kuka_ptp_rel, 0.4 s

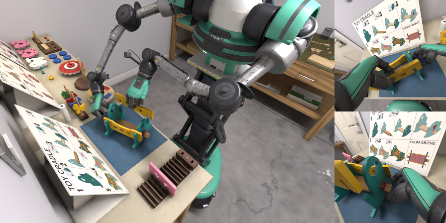R joints 56 55 -100 63 -6 41 120, 454 -256 45, -23 67 -70, 94 33 0, 11, tips 16 29 124, 16 65 125, 7 45 62, -10 43 56, -22 42 51. L joints 60 -4 -89 90 26 -98 110, 374 -164 167, -3 -14 -99, -94 -32 7, 4, tips 15 -37 124, 24 -56 126, 7 -57 125, -10 -42 56, -22 -41 51. Torso joints 389. Base. Camera 721 341 747, -52 -46 -72, -71 71 6

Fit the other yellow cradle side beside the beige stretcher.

R: GRIP(0.0)
L: PTP_REL {A1 -1.47, A2 -0.15, A3 -0.42, A4 -1.13, A5 -1.91, A6 0.52, A7 3.12}
L: GRIP(0.0)
